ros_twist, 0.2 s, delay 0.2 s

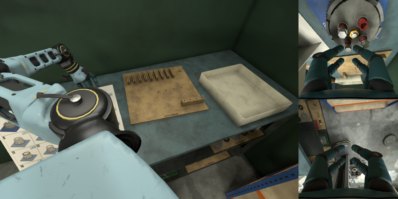R 433 -258 274, 0 0 -100, -30 -95 0, 15, tips 19 -16 131, 19 15 131, -19 16 131, -19 -16 131. L 119 672 122, 33 -16 -93, 49 87 2, 20, tips 19 18 131, 19 -18 131, -19 -18 131, -19 18 131. Base. Head 58 49. Camera 92 68 637, 34 56 -75, 85 -52 0

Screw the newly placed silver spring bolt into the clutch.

right_twist: {linear: {x: -0.001, y: -0.002, z: 0.000}, angular: {x: 0.00, y: 0.00, z: 0.00}}
right_gripper: {position: 0.015}
right_thumb: {thumb_x: 0.000, thumb_y: 0.000, thumb_z: 0.000}
right_index: {index_x: 0.000, index_y: 0.000, index_z: 0.000}
right_middle: {middle_x: 0.000, middle_y: 0.000, middle_z: 0.000}
right_ring: {ring_x: 0.000, ring_y: 0.000, ring_z: 0.000}
left_twist: {linear: {x: -0.013, y: 0.031, z: 0.003}, angular: {x: 0.01, y: 0.00, z: 2.18}}
left_gripper: {position: 0.020}
left_thumb: {thumb_x: 0.000, thumb_y: 0.000, thumb_z: 0.000}
left_index: {index_x: 0.000, index_y: 0.000, index_z: 0.000}
left_middle: {middle_x: 0.000, middle_y: 0.000, middle_z: 0.000}
left_ring: {ring_x: 0.000, ring_y: 0.000, ring_z: 0.000}
cmd_vel: {linear: {x: 0.000, y: 0.000}, angular: {z: 0.00}}
head: {pan: 0.00, tilt: 0.00}
